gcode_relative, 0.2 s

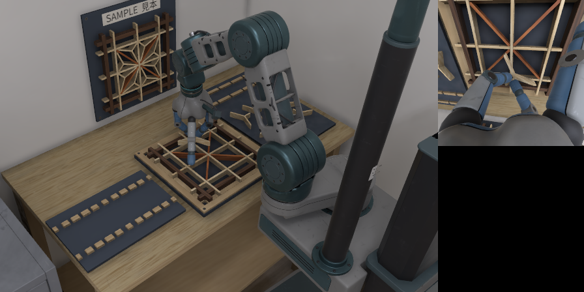R 496 140 879, 7 -11 -99, 62 79 -4, 0, tips 0 -10 158, 129 0 133, 0 9 157, -126 0 136. Base. Camera -408 785 1759, 59 -49 -64, -60 -80 5

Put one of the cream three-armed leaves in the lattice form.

G91 G1 X1.5 Y6.9 Z-9.4 A-0.2 B0.0 C-0.7 S0.0
